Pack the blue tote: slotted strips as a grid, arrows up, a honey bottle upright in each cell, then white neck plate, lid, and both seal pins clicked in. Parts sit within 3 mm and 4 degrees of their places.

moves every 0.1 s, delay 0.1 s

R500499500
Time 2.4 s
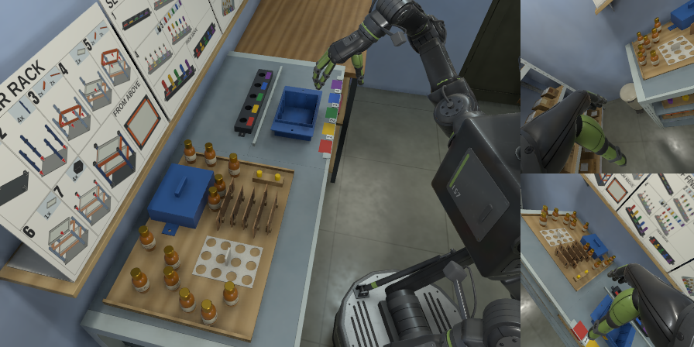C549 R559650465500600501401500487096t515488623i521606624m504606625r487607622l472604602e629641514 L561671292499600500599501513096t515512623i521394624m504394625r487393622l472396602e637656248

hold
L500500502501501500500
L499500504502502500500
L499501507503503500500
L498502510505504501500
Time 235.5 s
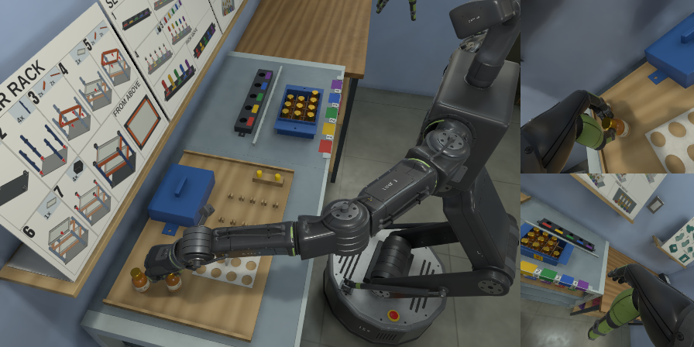C549 R621649564501600500412500548096t515488623i521606624m504606625r487607622l472604602e705642564 L451712358500600501597500477017t515469624i524437624m506436625r491460560l479460554e548653352

L500456500500503500500t501485495l500499498e501484502
L502448503499505500500e499481503
L506448513499507500500t501483495i498508498r499499499l500499499e503482500
L513455522500507500500t501482494i498509498m500510496r499499499l500499499e508486493
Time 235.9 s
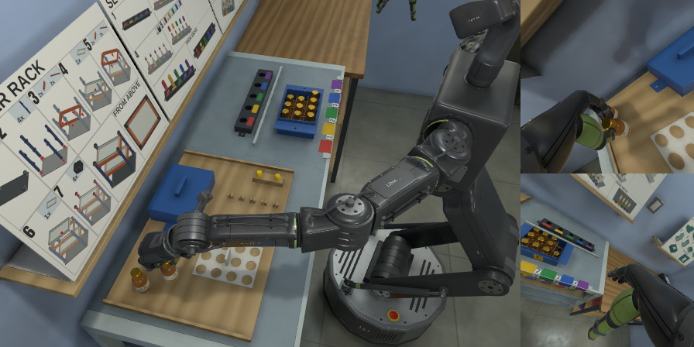C549 R621649564501600500412500548096t515488623i521606624m504606625r487607622l472604602e705642564 L451695359500600500596500472017t515469624i524437625m506436625r491459557l479459552e548647352

L519469534500506500500e513492487
L524483543500506500500t501483495r500499499e515496485
L526493548500506500500t501485495i499508497m500509496
L527497548501505500500t501486496i499507498m500509497r500499499
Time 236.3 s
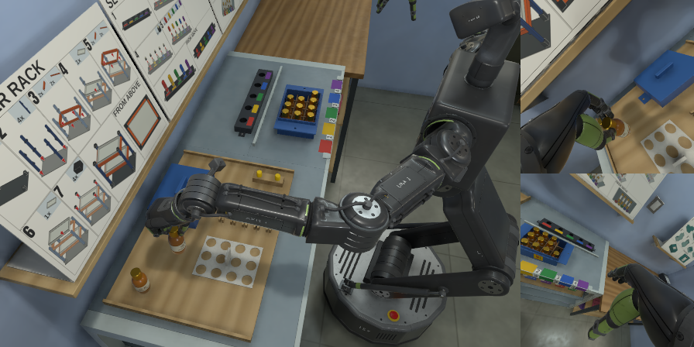C549 R621649564501600500412500548096t515488623i521606624m504606625r487607622l472604602e705642564 L458682372499600500593500463017t515469624i524437625m506436625r490458556l478458551e553643348

L527499548501505500500t501487496i499506498m500508497
L527499548500505499500t501488496m500507497
L526498549500505499500t501489497i499505498m500507497
L526499549500506500500
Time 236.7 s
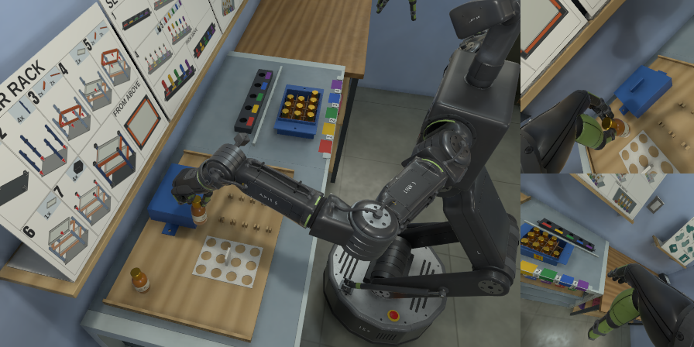C549 R621649564501600500412500548096t515488623i521606624m504606625r487607622l472604602e705642564 L470682395500600500590500456017t515469624i524438625m506436625r490457556l478458551e555644345

L527499549501506500500e495495506
L527499549501505500500t501487496i499506498e494491508
L527499548500505500500t501486496m500508497
L526499548500506500500t501485496
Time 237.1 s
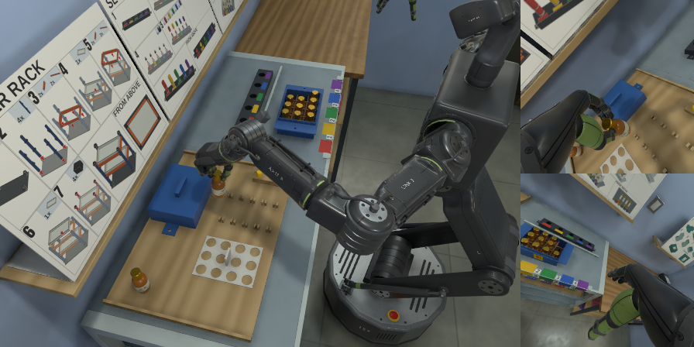C549 R621650565501600500412500548096t515488623i521606624m504606625r487607622l472604602e705642564 L480682414499600500586501449017t515470624i524438625m506436625r490457556l478458551e554642347

L526499548500506499500
L526498548501505499500e487489520
L527499547501505500500e488487521
L527499547500505500500t501487496e487486525
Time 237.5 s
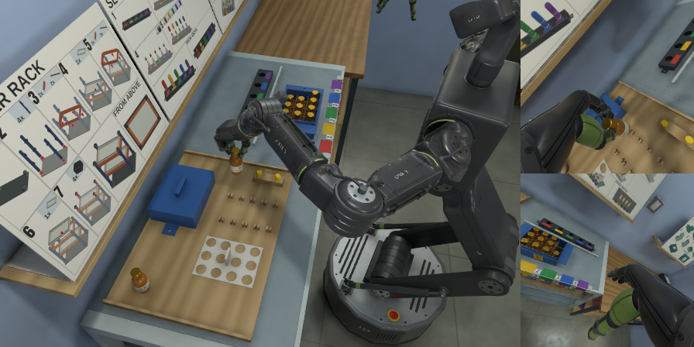C549 R621650565501600500412500548096t515488623i521606624m504606625r487607622l472604602e705642564 L490682435500600500582500443017t515469624i524438625m506436625r490457556l478458551e548638354

L527499548500505500500t501488496m500507497e486487529
L527499548501506500500t501488497i499505499e486488532
L526499547501506500500t501489497e487489534
L526499547500505500500t501488497e488489536
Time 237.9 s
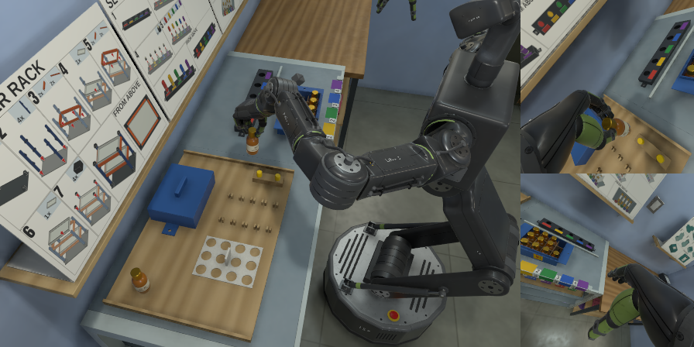C549 R621650565501600500412500548096t515488623i521606624m504606625r487607622l472604602e705642564 L501682456499600500577501436017t515469624i524438625m506436625r490457556l478458551e542632367

L526499547500505500500e489490540
L526498547501505500500e492489540
L527499547501505500500t501489497i499504499m500506498
L527499546501505500500t501490497
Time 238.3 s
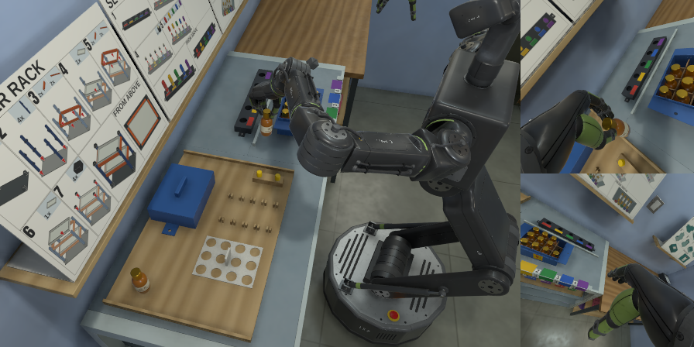C549 R621650565501600500412500548096t515488623i521606624m504606625r487607622l472604602e705642564 L513682480499600500571501430018t515470624i524437625m506436625r490457556l478458551e537627388

L526499546500505500500
L526498546500506500500t500491498e501494545
L526499546501506500500i499504499e503496546
L526498546501505500500e506497545
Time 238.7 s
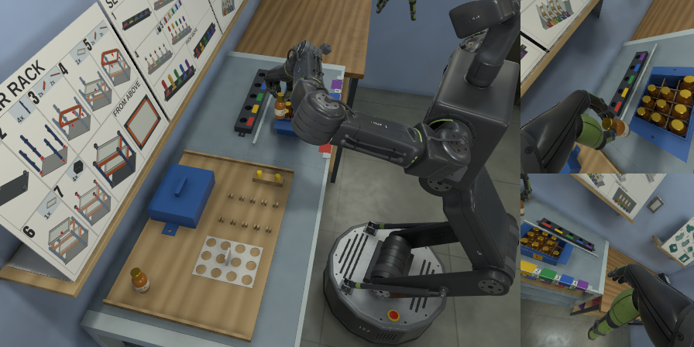C549 R621650565501600500412500548096t515488623i521606624m504606625r487607622l472604602e705642564 L523683498499600500566500425018t515470624i524437625m507436625r490457556l478458551e536625403

L526498546501505500500t501491498m499505498e508499546
L526499546501505500500t501492498i500503499e511501547
L526500546501505500500t501493498
L526501545501504501500i500502499m500504498
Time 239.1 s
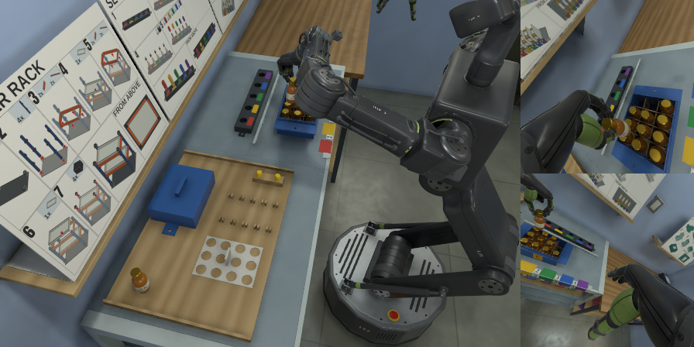C549 R621650565501600500412500548096t515488623i521606624m504606625r487607622l472604602e705642564 L535683521499600500559500420018t515470624i524437625m506436625r490457556l478458551e541625428

L525504544501505501500t500494498
L523509540501505500500t500492498i499503499
L515515525501504500500t500489497i499505499m500506498
L506517509501503500500t501486496i499506498m500508497
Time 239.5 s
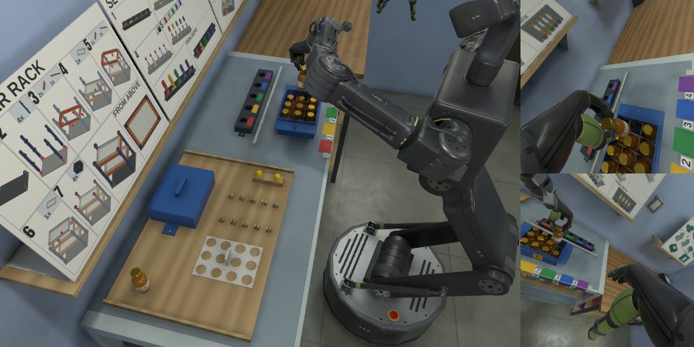C549 R621650565501600500412500548096t515488623i521606624m504606625r487607622l472604602e705642564 L544685539499600500554501416018t515470624i524437625m506436625r490457556l478458551e546629441

L500511500t501486496
L500504498t501486496i499507498e498510502
Li499506499
hold
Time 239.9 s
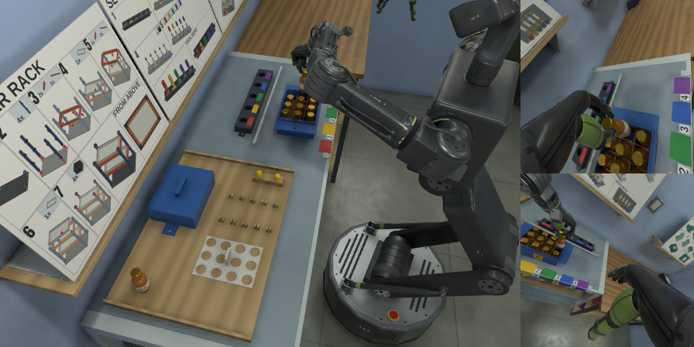C549 R621650565501600500412500548096t515488623i521606624m504606625r487607622l472604602e705642564 L545691541499600501552501415017t515469624i524438625m506436625r490457556l478458551e546634444

hold
Lt501488496i499505498
Lt500489497i499504498m500507497
Lt500491498i499504499m500506498
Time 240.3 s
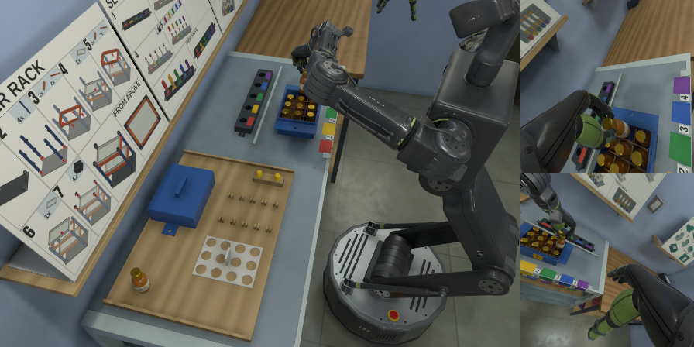C549 R621650565501600500412500548096t515488623i521606624m504606625r487607622l472604602e705642564 L546691542499600501552501415017t515469624i524438625m506436625r490457556l478458551e546635444

L499498498t500490498i499504499
L499498497t501488497i499505499m500507498
L499498497t501489497
Lt501491498i499504499m500505498
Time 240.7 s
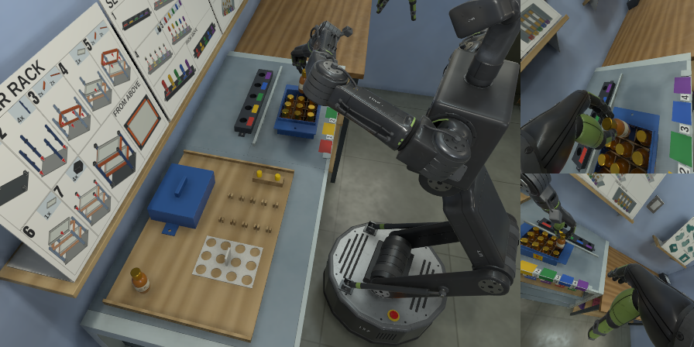C549 R621650565501600500412500548096t515488623i521606624m504606625r487607622l472604602e705642564 L545691541499600501552501415018t515470624i524438625m506436625r490457556l478458551e546635443

Lt500493498i499503499
Lt500494498i499502499m500504498
Lt500495499m500503499r500500501l500500501
Li500501500r500500502
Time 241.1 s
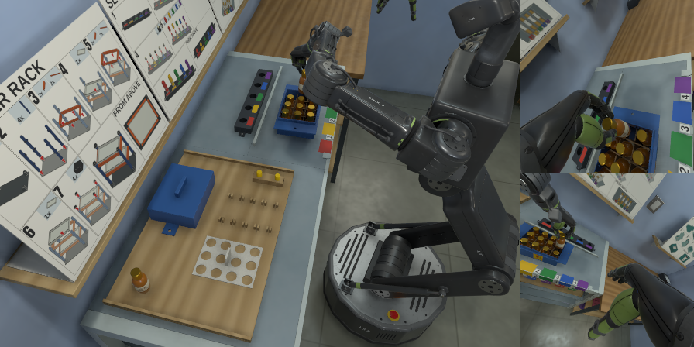C549 R621650565501600500412500548096t515488623i521606624m504606625r487607622l472604602e705642564 L545691541499600501552501415018t515470624i523437625m506436625r490457556l478458551e546635443

Lt500491498i500503499m500505498
Lt501489497i500504499m500506498r499500500
Li499505499r500500499
L501500499499500500500t500491498i499504499l500500499
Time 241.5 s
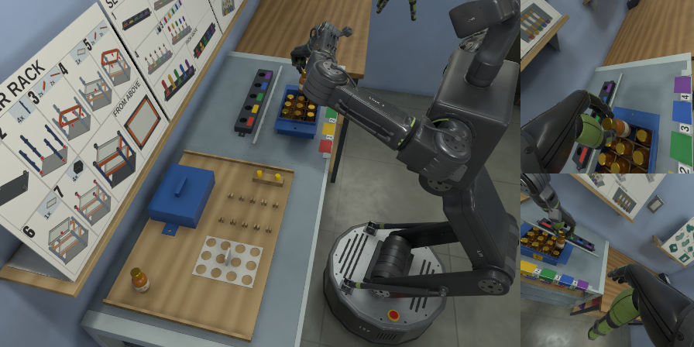C549 R621650565501600500412500548096t515488623i521606624m504606625r487607622l472604602e705642564 L545691541499600501552501415018t515470624i524437625m506436625r490458557l478458552e546635443

L501503500497500500500t500492498
L500507500496500500500t500493498i499503499m500505498e502512508
Re502498499 L500511500t500493498l501500500e500518507
L500513499t500494499i500502500r500500501l501500501e497521503
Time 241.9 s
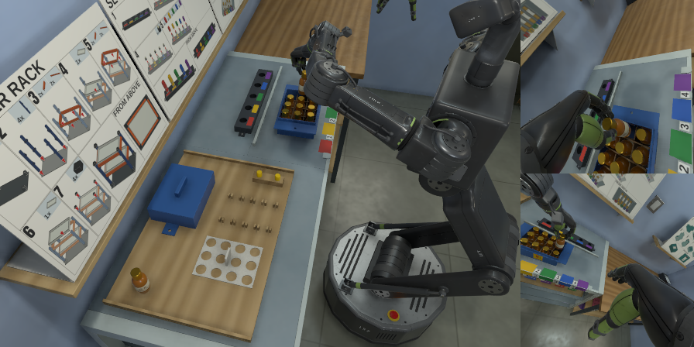C549 R621650565501600500412500548096t515488623i521606624m504606625r487607622l472604602e705642564 L545693541499600497552498415018t515470624i524438625m506436625r490458557l478458551e546637445

L500513498l501501502e497520501
L500514498t500493498e497522500
L501517499t501494498r500500501e499524503
L501522498t500495499i499501499m500503499r500501501e499526502
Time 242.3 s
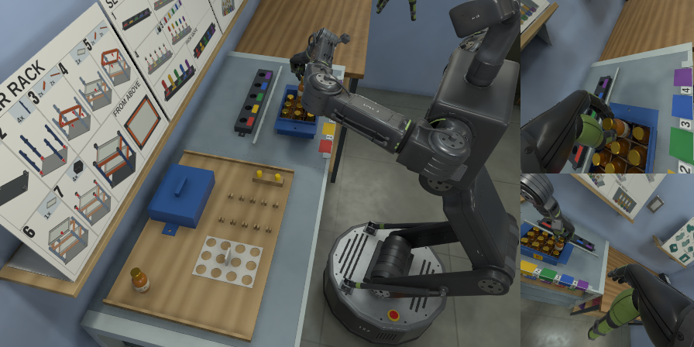C549 R621650565501600500412500548096t515488623i521606624m504606625r487607622l472604602e706641564 L545699542499600497552498414018t515470624i524437626m507436625r490458558l479459553e544648446

L500529497t500496499i499502499r500501502l500500501e500528501
L499530496t500493499i499504499m499504500r500500501
L499531493m499507499
L497531491t499497500r500500501
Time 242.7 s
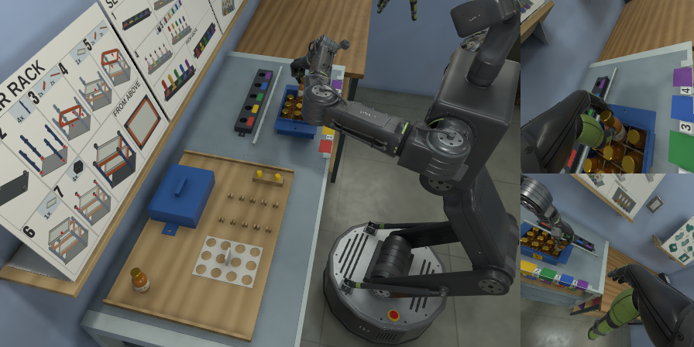C549 R622650565500600500413500548096t515488623i521606624m504606625r487607622l472604602e706641564 L546705544499600499551500414022t518466623i525430627m507429627r490458559l478459554e545655446

Lt498494498i498512497m500512497l501500501
L498500500500500500500t497493498
L498500500t497492498i498513497m499513497
Lt498489498m499512497
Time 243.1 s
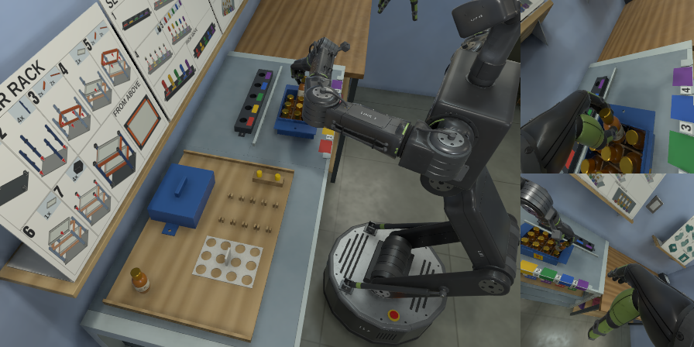C549 R621650565500600500412500548096t515488623i521606624m504606625r487607622l472604602e706641564 L546704544498600500551501414022t517470624i525433626m507432626r490458560l479459555e545655446

Lt500484496i499508498
hold
L499503497t500482495i498510498r500500499l500500499
Lt500482494i498511497m500512496
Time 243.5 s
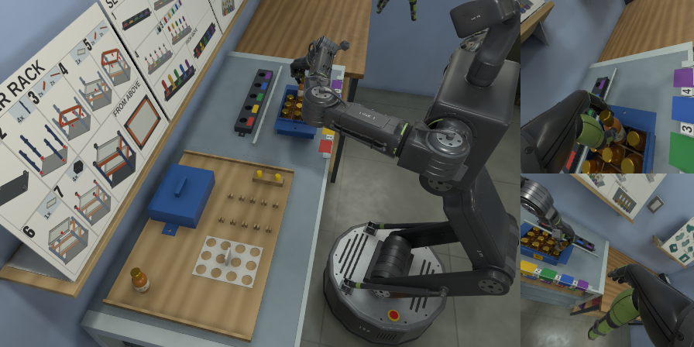C549 R621650565501600500412500548096t515488623i521606624m504606625r487607622l472604602e706641564 L546705544498600500551501414021t517469624i525433626m506432626r490458560l479459555e545655446

L499501498t500481494m500513496
Lt501480493i498512496m500513495r499500499
L500500498t501479493m499514495l500500499
L500498498t501478492i498513496
L500495497t501476491m499515494
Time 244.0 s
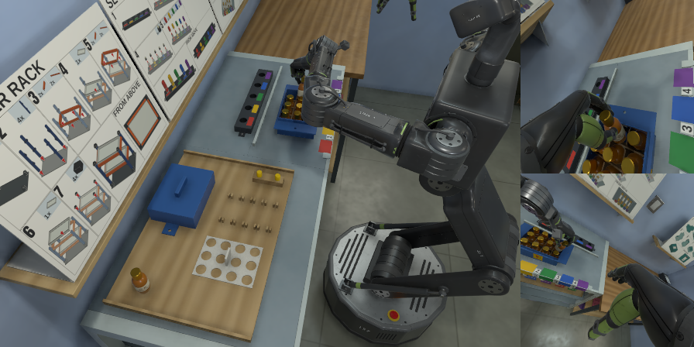C549 R621650565501600500412500548096t515488623i521606624m504606625r487607622l472604602e706641564 L546704544498600500551500414021t518469624i524434626m506432627r490459559l478459553e545655447

L500492496t501475491i498513496
L500489496501500499500t502474490i498513496m500516494
L500488497
L500489496t503475490i498511497
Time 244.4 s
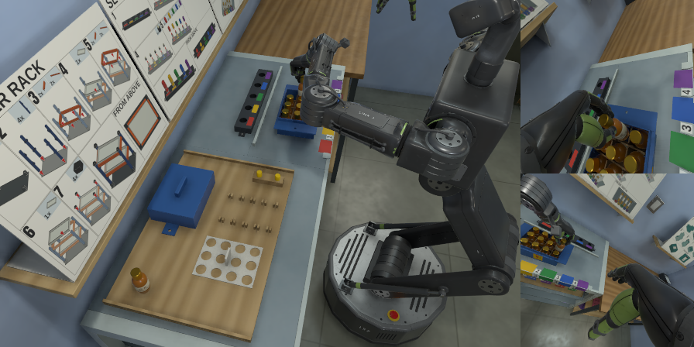C549 R621650565501600500412500548096t515488623i521606624m504606625r487607622l472604602e706641564 L545701543499600500551501414015t517466623i524437625m506435626r490459559l478459553e544654445

L501489495500500499500t503474489m499515494r500499499
L500488495
L500491497t503473488i497512496m499516493r500499498l500499499
Lt503475489m500515494
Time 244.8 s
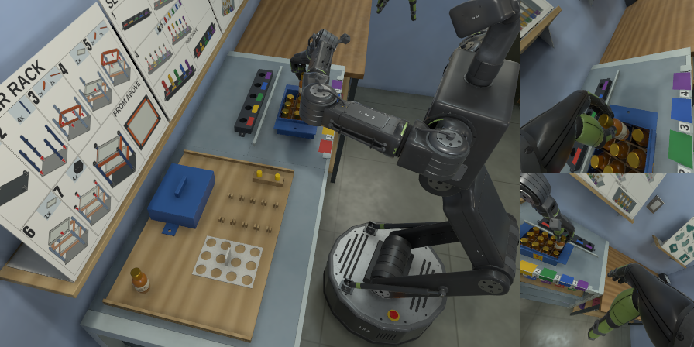C549 R621650565501600500412500548096t515488623i521606624m504606625r487607622l472604602e706641564 L545697542500600500551500414014t517466624i524437626m505435626r490458558l478459553e543651444

Lt503478491i498510497m501513495r500499498l500499499
Lt503479492i499509497
Lt502480492m500512495l500500499
Lt501481493i499508498
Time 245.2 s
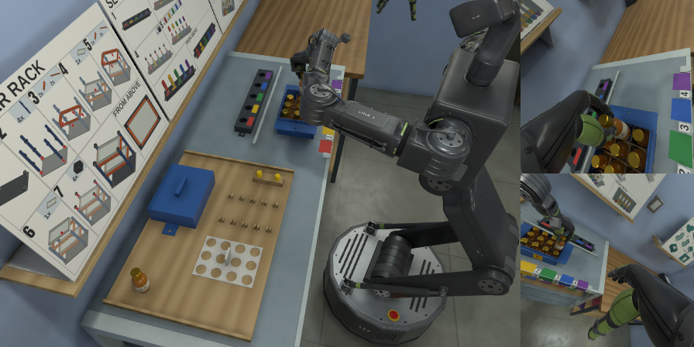C549 R621650565501600500412500548096t515488623i521606624m504606625r487607622l472604602e706641564 L545697542500600500551500414015t518466624i524437626m506435626r490457556l478458552e543651444

Lt501482493m499511496
L502498500m500511496
Lt501483493
Li498507497
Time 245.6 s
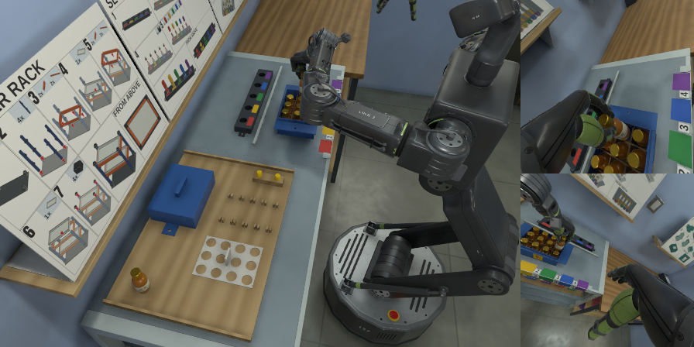C549 R621650565501600500412500548096t515488623i521606624m504606625r487607622l472604602e706641564 L546697542500600500551500414015t518466624i524437626m506435626r490457556l478458551e544651444

Lt501483494
L500499498t501481493
Lt502476490i498510497m500513495
Lt502475489i498511497
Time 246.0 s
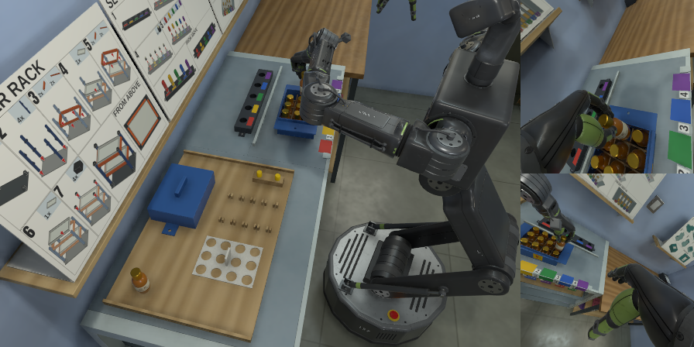C549 R621650565501600500412500548096t515488623i521606624m504606625r487607622l472604602e706641564 L546697542500600500551500414015t518466624i524437625m506435626r490457556l478458551e544651445

Lt502474489m500514494
Lt502475489
Lt502477490i498510497
hold
L501498498501496502500t502479491i499509497m499513495
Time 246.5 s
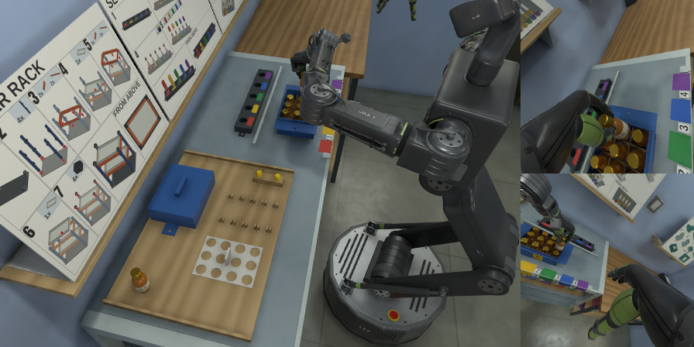C549 R621650565501600500412500548096t515488623i521606624m504606625r487607622l472604602e706641564 L546697542500600500551500414015t518466623i524437625m507435626r490457556l478458551e544651445

L501498497502491503500m499512495
L501498497503487505500t501480492i499508498e504492506
L501498497503484506500
L501498497503483506500
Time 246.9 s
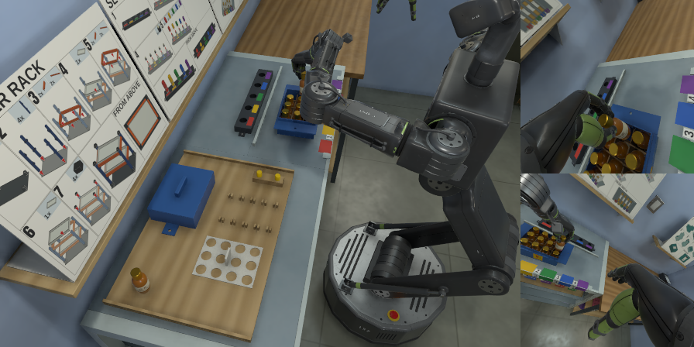C549 R621650565501600500412500548096t515488623i521606624m504606625r487607622l472604602e706641564 L546697542494600503563506423015t518466623i525437626m506435626r490457556l478458551e545649446

L501499497503485506500e507503510
L500500497502489505500
L501502497501494502500e504510507
L501504498500497501500t501481493i498507498m500511496
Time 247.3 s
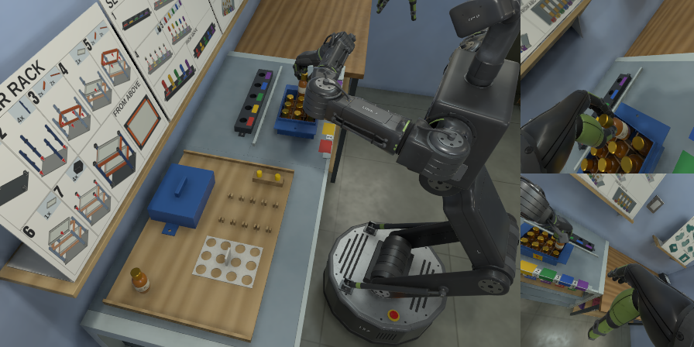C549 R621650565501600500412500548096t515488623i521606624m504606625r487607622l472604602e706641564 L545697541487599505576514436015t518466623i525437626m506435626r490457556l478458551e546650449

L501507498
Lt501482493
L500501498
hold
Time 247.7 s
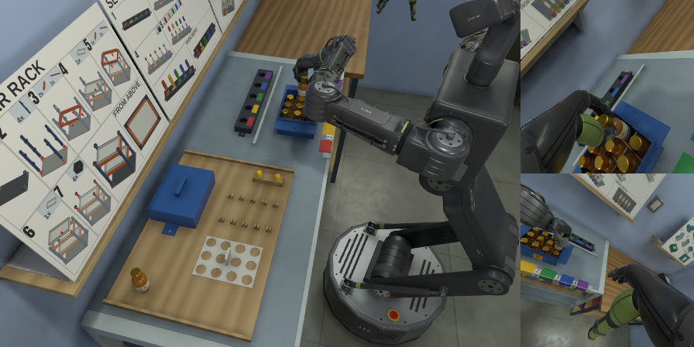C549 R621650565501600500412500548096t515488623i521606624m504606625r487607622l472604602e706641564 L546700541486599505577514438015t518466623i524437626m506435626r490457556l478458551e547653449

Lt501480492
L501498499
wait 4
L501501498502500500500
L501504499
L500506499502500500500
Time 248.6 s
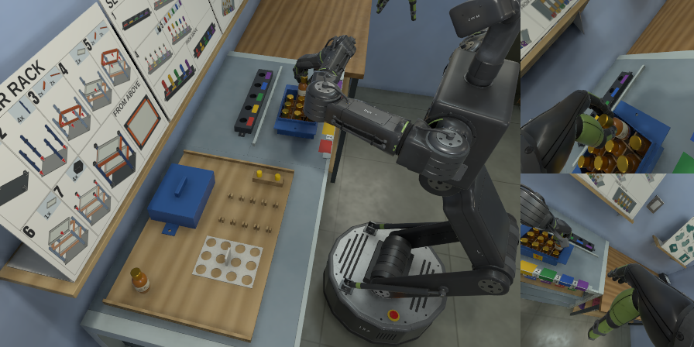C549 R621650565501600500412500548096t515488623i521606624m504606625r487607622l472604602e706641564 L546700541486599506577515438015t518466623i524437626m506435626r490457556l478458551e547653449

L500506499501500500500
hold
hold
hold
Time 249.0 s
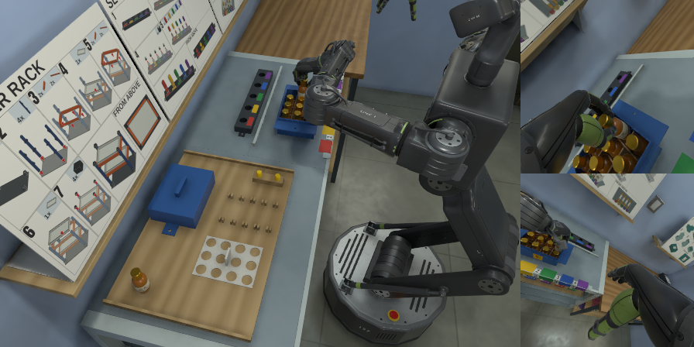C549 R621650565501600500412500548096t515488623i521606624m504606625r487607622l472604602e706641564 L546703541486599507577516438015t518466623i524437626m506435626r490457556l478458551e546655449

hold
L500507498e501511501
L500516498e501521499
L500520498
L500518498
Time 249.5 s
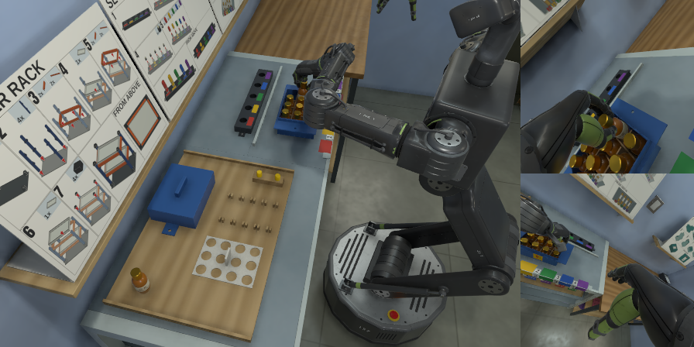C549 R621650565501600500412500548096t515488623i521606624m504606625r487607622l472604602e706641564 L546707541486599507577515438015t518466623i524437626m506435626r490457556l478458551e546660448

L501515498
L501510498
L501507499
L501506499e503511501
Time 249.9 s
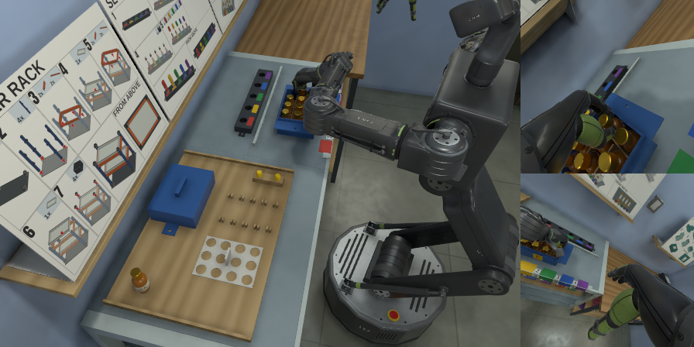C549 R621650565501600500412500548096t515488623i521606624m504606625r487607622l472604602e706641564 L546714541486599507577516438015t518466623i524437626m506435626r490457556l478458551e547665448

L501505499e502509500
hold
hold
hold
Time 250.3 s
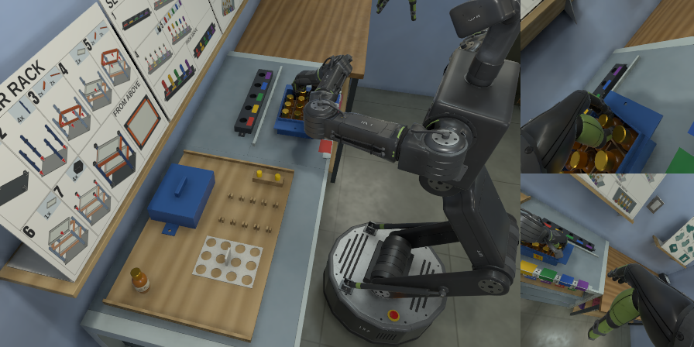C549 R621650565501600500412500548096t515488623i521606624m504606625r487607622l472604602e706641564 L545716541486599507577516438015t518466623i524437626m506435626r490457556l478458551e547667448

Lt500490496i500503499m500506498
Lt501500500i500501500m500501500
Lt500502500i500498500m500498500
Lt500504500i500495500m500495500
hold
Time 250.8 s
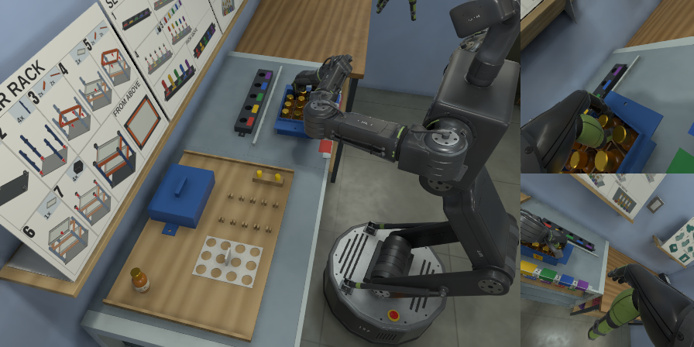C549 R621650565501600500412500548096t515488623i521606624m504606625r487607622l472604602e706641564 L545716541486599507577516438016t518467624i524437626m506434626r490457556l478458551e547667448

Lm500498500
Li501495501
Lt500503501i501494501m500501500
L501493500
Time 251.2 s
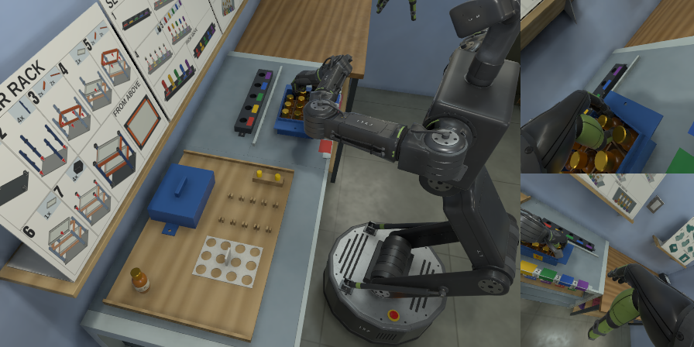C549 R621650565501600500412500548096t515488623i521606624m504606625r487607622l472604602e706641564 L545716541486599507577516438020t517468623i523436625m506430626r490457556l478458551e547667448

L501480500t501504501i501493501
L500467498500499500500t500511501i501487501m500495500r500500503l500500502
L498459493500497500500t499509500i500492500m500496499r500500504l500501504
L490461483500494500500t498506500i500498499r500501504l501503504
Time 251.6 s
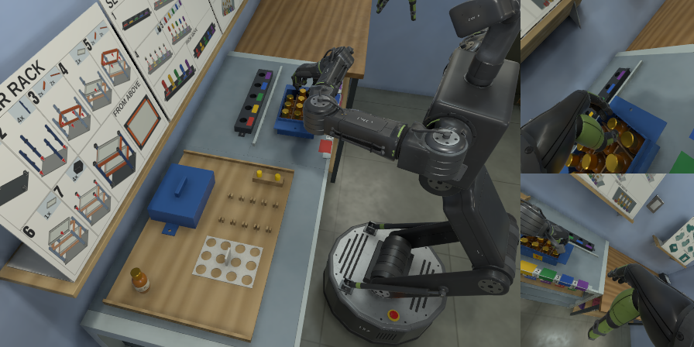C549 R621650565501600500412501548096t515488623i521606624m504606625r487607622l472604602e706641564 L545706541486599507578516439033t518475624i524426626m506429626r490457557l477459552e547663448

L481469469500493500500t498502500r500502506l501502505e485483480
L473481457500492500500i500503500r500501504l501500503e479487467
L470490452500493500500l501499503
L470497452500493500500r500500502l501500502
